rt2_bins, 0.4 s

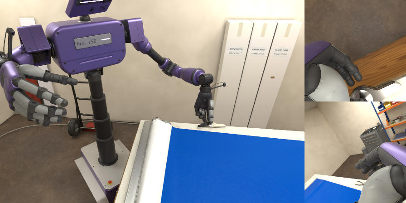R 796 -379 1518, 45 81 -38, 89 -46 5, 168, tips 26 -19 216, 37 182 218, 7 183 219, -22 184 213, -49 181 180. L 739 593 908, 66 -47 -59, 48 -34 81, 50, tips 26 -45 217, 41 -121 219, 11 -121 219, -17 -70 116, -37 -68 105. Camera 1471 -507 1840, -69 51 -51, 60 80 -1

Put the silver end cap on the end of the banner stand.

0 128 128 128 128 128 128 0 128 128 128 128 128 128 128 128 128 128 128 128 128 128 128 126 129 128 112 106 128 190 128 125 128 128 130 128 128 130 128 128 128 127 128 128 127
